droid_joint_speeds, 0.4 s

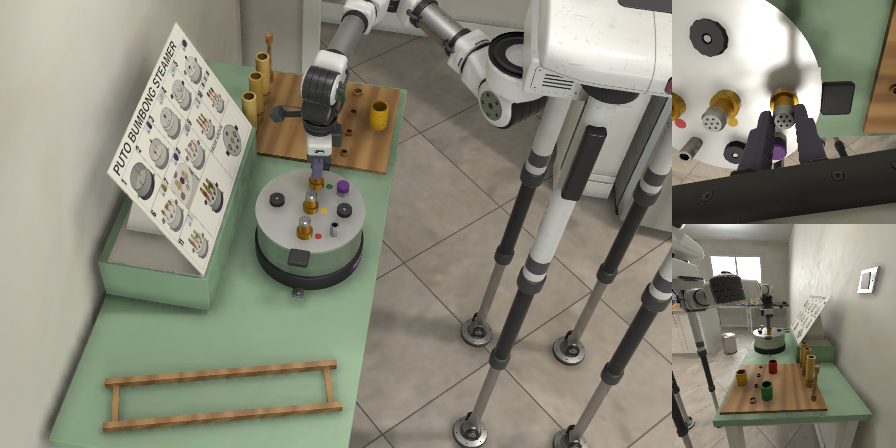R joints 47 97 -85 127 -81 90 69, 603 111 177, 0 0 -100, 19 -98 0, 21. Torso joints 627. Base. Camera 437 1314 1481, 6 -63 -77, -99 -16 5

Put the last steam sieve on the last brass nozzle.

[0.00, 0.00, 0.00, 0.00, -0.01, 0.00, 0.00, 0.63, 0.000, 0.000, 0.000, 0.000]
